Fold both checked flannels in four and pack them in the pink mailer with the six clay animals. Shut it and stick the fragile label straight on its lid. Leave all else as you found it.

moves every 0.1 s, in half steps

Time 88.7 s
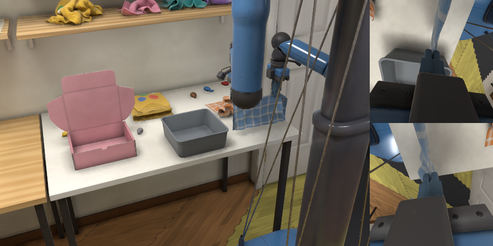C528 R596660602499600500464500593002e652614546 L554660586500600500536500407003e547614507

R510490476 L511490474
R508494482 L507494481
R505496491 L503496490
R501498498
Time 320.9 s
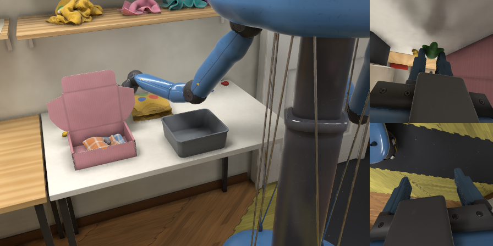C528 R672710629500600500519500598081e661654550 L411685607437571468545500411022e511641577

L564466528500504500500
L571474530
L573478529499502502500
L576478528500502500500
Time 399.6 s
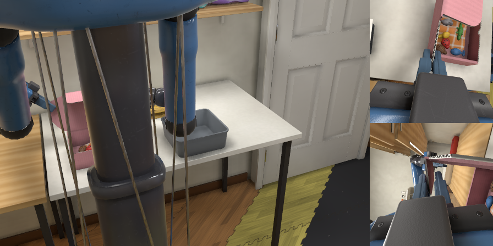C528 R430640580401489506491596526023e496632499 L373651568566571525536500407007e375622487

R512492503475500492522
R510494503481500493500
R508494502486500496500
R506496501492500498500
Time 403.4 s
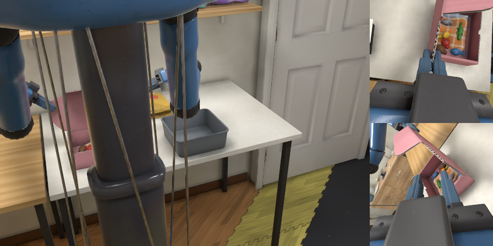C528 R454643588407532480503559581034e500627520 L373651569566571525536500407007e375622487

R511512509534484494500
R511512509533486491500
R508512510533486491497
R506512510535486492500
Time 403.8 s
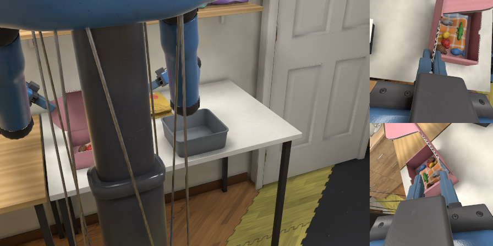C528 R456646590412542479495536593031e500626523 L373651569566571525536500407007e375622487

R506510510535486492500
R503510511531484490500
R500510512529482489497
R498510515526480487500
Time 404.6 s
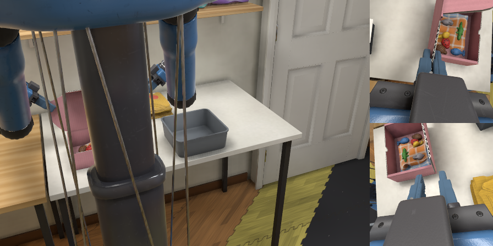C528 R455650597428565477470501595028e498623530 L373651569566571525536500407007e375622487

R494504510512490491497
R497502505507494495500
hold
hold
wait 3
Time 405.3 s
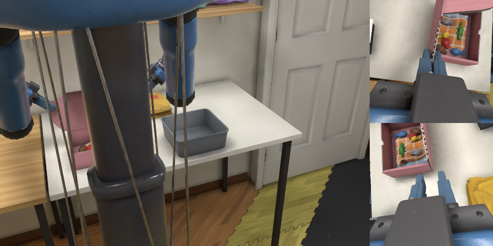C528 R454650598431569477467498594025e496622532 L373651569566571525536500407007e375622487

R492500498
R482498494500500500494
R473498491
R468498488500500500491
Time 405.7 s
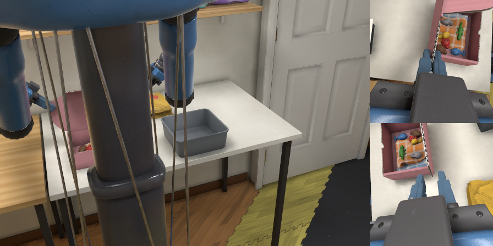C528 R451650596431569477467498594025e495622531 L373651569566571525536500407007e375622487

R468498488497498501500
R473498491497498501497
R478498494
R482498494
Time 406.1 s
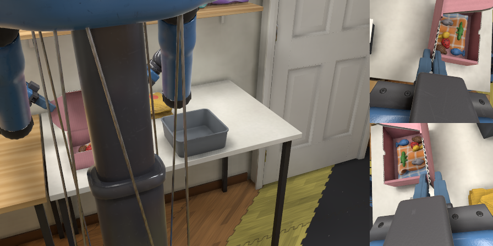C528 R444650594431568476466499594014e493623530 L373651569566571525536500407007e375622487

hold
hold
R501500498500500500496 L500498500500500500503
hold
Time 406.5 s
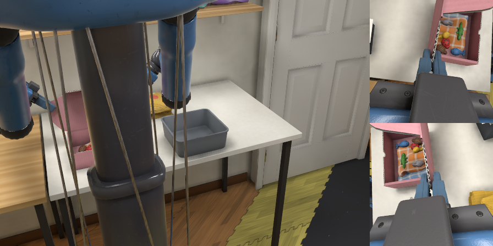C528 R443650594431568476466499594010e493623530 L373651569566571525536500407007e375622487

hold
R500498500
hold
hold
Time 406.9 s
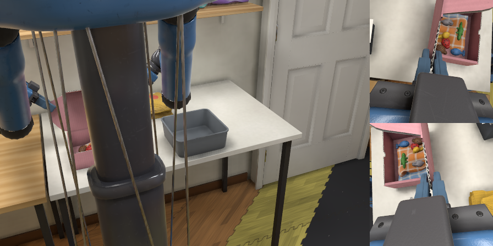C528 R443650594431568476466499594010e493623530 L373650569566571525536500407010e375622487

hold
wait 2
R500500496501508498500 L502502497501492503500
R501500494502518497500 L501502494500484504500
R503500488503526495500 L503500490497478505500
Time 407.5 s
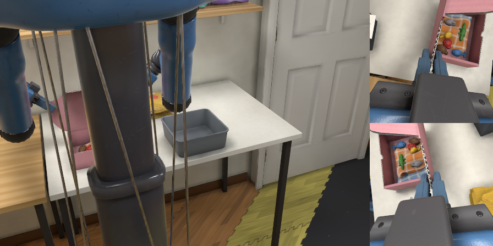C528 R443650593430570483475498597010e493624527 L373651568562572530543500410010e377624484

R504498486503532495500 L505498487497472505500
R502498485501534494500 L508498486499466506500
R500500484501534494500 L507500488497466505500
R500500484501534494500 L509500489497466505500
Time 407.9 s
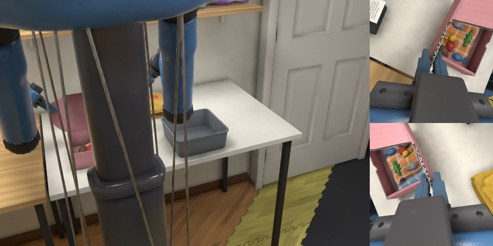C528 R444650590432573502501498600010e494629514 L374651565550576543564501423010e383628475

R499500486500534493500 L511500490497466505500
R497500485499534495497 L511498490495466504500
R496500484499536495509 L512498491495466504500
R495500485499536495500 L514498492495464504500
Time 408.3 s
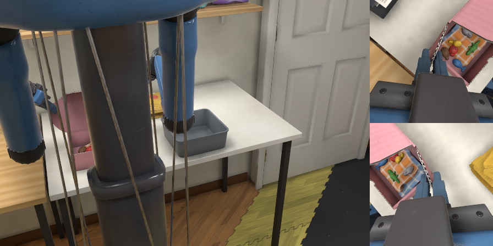C528 R444650587439577519527498596009e495631503 L376651563534579551582501443010e389630466

R493500484499534495500 L514498492496466502500
R492500486497534494500 L516500493495466501500
R492500486496534495500 L516500496495466501500
R489500487498532496500 L515498497495466501500
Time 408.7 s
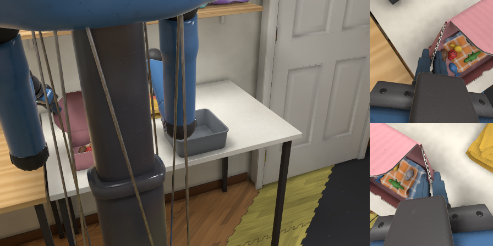C528 R443650584450580533552498585010e496632495 L379650561518582555594501467010e394631460

R489500487496532495500 L516498496495466501500
R489502487494534494500 L516500496495466501500
R488502488496534495500 L515500497495466501500
R487502490495534497500 L517500498493466500500
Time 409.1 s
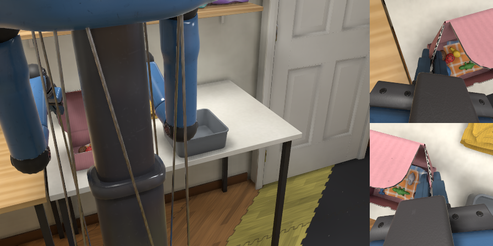C528 R441650581463583542572498569010e497632492 L382650560502584554600501494010e396632457

R487502490493534496500 L516500500494466499500
R486502492493534496500 L515500502494466499500
R486502492492534498500 L515498502494466499500
R486502492492534498500 L517498503494466499500
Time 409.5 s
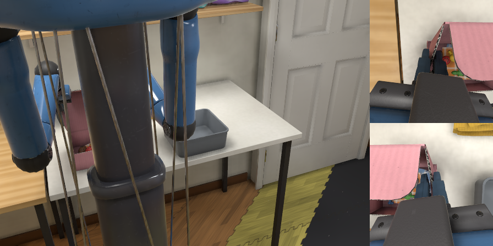C528 R438650580476586546588499547010e496632493 L385650560489586549598501520010e396632458

R485502494492534498500 L517500503494468499500
R485502494492530498500 L516500505495470497500
R487502495492528498500 L513498505495472497500
R490502497494522499500 L510500503495478497500
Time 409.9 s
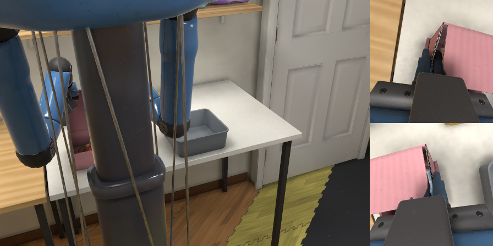C528 R436650578488588546597500526010e492631497 L388650561481589542591500542010e397631463

R492502498496516500500 L508500502497484498500
L506498501498492499500
R498502499498502499500
hold
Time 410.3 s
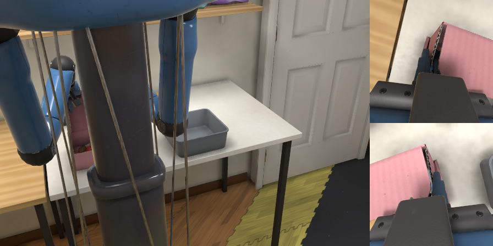C528 R435650578491589545598500520010e490631498 L388650561479589540588500547010e397631465

R497502501 L502500501500500500500
hold
hold
R500502500500500500497 L500498500500500500497
hold
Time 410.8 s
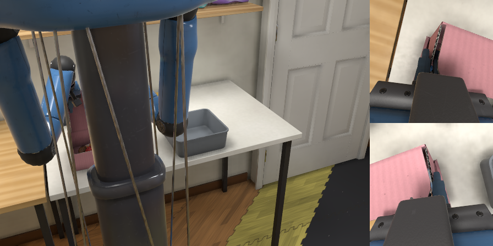C528 R435650578491589545598500520010e490631498 L388650561479589540588499547010e397631465

hold
hold
hold
R497502501498498499497
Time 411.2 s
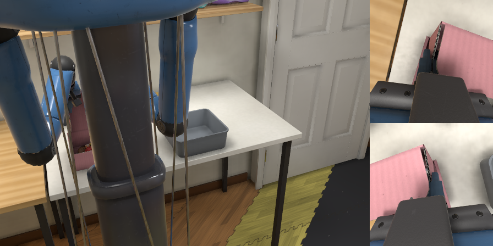C528 R435650578491589545598500520003e490631498 L388650561479589540588500547007e397631465

L502500501500500500497
hold
hold
hold
R501506494505500503506 L503502495505500503500
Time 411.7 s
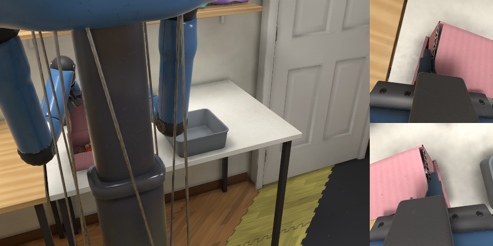C528 R435650578491589545598500520002e490631499 L388650561479589540588499547006e397631465

R504510486513500505500 L505506487513500505500
R507514476521500508500 L509510477521502508500
R509518473524500510500 L511514474526502511500
R510520471524498510500 L512516472527500509500
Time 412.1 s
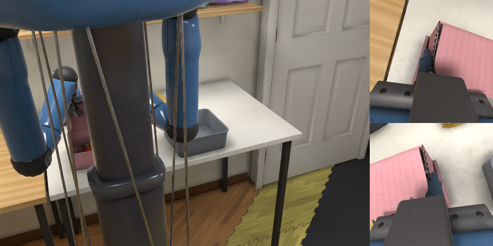C528 R436652574486580558598502520002e500632488 L390653557474581553588498547006e397632451

R511520474525498508500 L511518474527500509500
R510522476525500508500 L509520477529500510500
R509524477527500509500 L509520477527500509500
R509526477525500508500 L509522477526500511500
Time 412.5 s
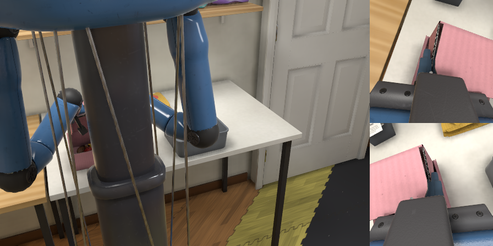C528 R439656569480564574598505521003e514629478 L392657552469566569589494546006e393630434

R509526477523500509506 L508522479526500511500
R508526479523500509500 L508522482525502508500
R506524482521500508500 L506522485524502507500
R503520488516500505500 L504518489518500506500
